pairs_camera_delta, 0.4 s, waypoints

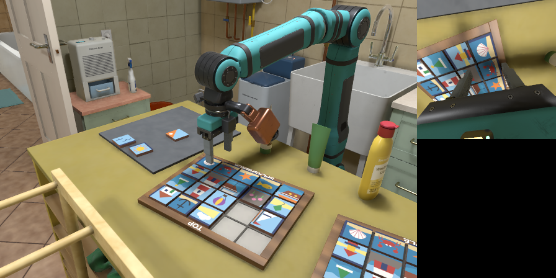R 28 36 869, 3 87 50, 66 -40 64, 66. Camera 507, 1 -88 -47

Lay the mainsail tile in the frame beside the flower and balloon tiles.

position x=-105 y=-65 z=+147 rotation rx=-1.3 ry=+5.2 rz=+5.1
